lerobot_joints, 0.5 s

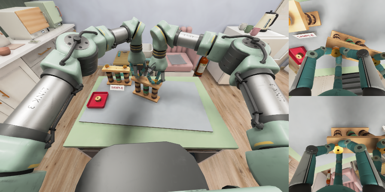R joints 101 20 -94 78 -117 112 172, 570 -100 161, 0 0 -100, 88 47 0, 18, tips 0 -14 144, 18 2 145, -11 15 144. L joints 104 -4 -112 38 -97 106 -69, 635 6 161, 0 1 -100, 26 -97 0, 18, tips 0 16 144, 14 -14 145, -15 -2 144. Torso joints 298. Base. Camera 108 -5 533, 68 -4 -73, -6 -100 0
{"right_j1.pos": 100.6, "right_j2.pos": 20.4, "right_j3.pos": -93.7, "right_j4.pos": 77.7, "right_j5.pos": -117.3, "right_j6.pos": 112.3, "right_j7.pos": 172.3, "right_grip.pos": 13, "right_thumb_x.pos": 0.0, "right_thumb_y.pos": -14.0, "right_thumb_z.pos": 143.6, "right_index_x.pos": 18.3, "right_index_y.pos": 1.5, "right_index_z.pos": 144.6, "right_middle_x.pos": -11.5, "right_middle_y.pos": 15.1, "right_middle_z.pos": 143.8, "left_j1.pos": 104.2, "left_j2.pos": -4.4, "left_j3.pos": -112.0, "left_j4.pos": 38.3, "left_j5.pos": -97.1, "left_j6.pos": 105.5, "left_j7.pos": -68.9, "left_grip.pos": 12, "left_thumb_x.pos": 0.0, "left_thumb_y.pos": 15.8, "left_thumb_z.pos": 143.8, "left_index_x.pos": 14.1, "left_index_y.pos": -13.9, "left_index_z.pos": 144.9, "left_middle_x.pos": -14.9, "left_middle_y.pos": -1.9, "left_middle_z.pos": 143.9, "t1.pos": 298.1, "forward.pos": 0.0, "left.pos": 0.0, "turn_left.pos": 0.0}

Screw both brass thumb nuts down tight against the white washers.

{"right_j1.pos": 100.5, "right_j2.pos": 20.4, "right_j3.pos": -93.6, "right_j4.pos": 77.6, "right_j5.pos": -117.2, "right_j6.pos": 112.4, "right_j7.pos": 172.2, "right_grip.pos": 26, "right_thumb_x.pos": 3.0, "right_thumb_y.pos": 17.0, "right_thumb_z.pos": 120.7, "right_index_x.pos": -33.1, "right_index_y.pos": -4.6, "right_index_z.pos": 98.2, "right_middle_x.pos": 17.0, "right_middle_y.pos": -26.5, "right_middle_z.pos": 103.3, "left_j1.pos": 104.1, "left_j2.pos": -4.7, "left_j3.pos": -112.2, "left_j4.pos": 37.6, "left_j5.pos": -97.1, "left_j6.pos": 105.8, "left_j7.pos": -69.4, "left_grip.pos": 28, "left_thumb_x.pos": -1.0, "left_thumb_y.pos": -18.5, "left_thumb_z.pos": 116.7, "left_index_x.pos": -22.0, "left_index_y.pos": 26.0, "left_index_z.pos": 93.9, "left_middle_x.pos": 33.1, "left_middle_y.pos": 2.8, "left_middle_z.pos": 102.9, "t1.pos": 298.2, "forward.pos": 0.0, "left.pos": 0.0, "turn_left.pos": 0.0}
